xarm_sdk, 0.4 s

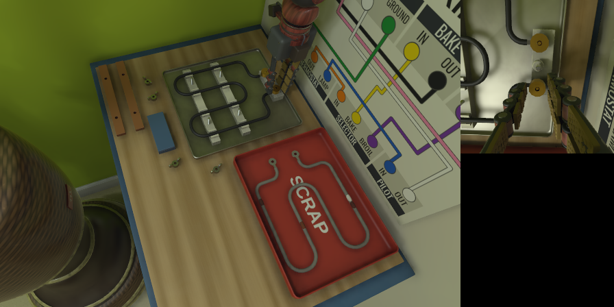R 775 121 65, 1 -1 -100, 99 17 0, 30. Camera 473 -305 651, 19 41 -89, 95 -30 7
arm.set_servo_cartesian([775.3, 120.6, 65.0, 179.7, 0.4, 99.6])
arm.set_gripper_position(193)

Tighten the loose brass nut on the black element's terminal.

arm.set_servo_cartesian([775.0, 120.3, 65.4, 179.8, 0.4, 126.2])
arm.set_gripper_position(110)
